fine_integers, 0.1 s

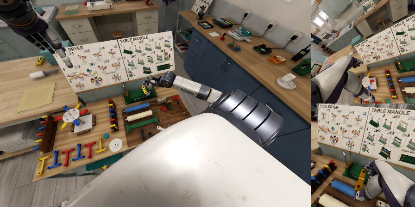R 523 -285 212, 16 50 -85, 95 -31 0, 47, tips 15 7 124, 15 93 126, 6 45 63, -10 42 56, -22 42 51. L 563 -5 568, 0 0 -100, -100 0 0, 96, tips 15 12 123, 21 -106 124, 4 -106 125, -13 -107 122, -28 -104 102. Base. Head -39 57. Camera 105 -44 782, 42 -34 -84, -63 -78 0
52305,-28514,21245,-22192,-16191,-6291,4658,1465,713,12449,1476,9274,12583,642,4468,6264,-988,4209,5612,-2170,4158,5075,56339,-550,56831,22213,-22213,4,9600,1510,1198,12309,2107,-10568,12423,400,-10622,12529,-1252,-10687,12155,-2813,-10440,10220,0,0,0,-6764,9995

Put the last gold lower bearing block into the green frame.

54999,-32727,23603,-22350,-16016,-6333,3162,1603,2298,12365,1562,7911,12653,642,4418,6328,-999,4228,5599,-2132,4160,5062,56305,-549,56833,22211,-22211,2,9600,1510,1198,12309,2107,-10568,12423,400,-10623,12529,-1252,-10687,12155,-2813,-10440,10220,-5,-20,1,-6778,9984
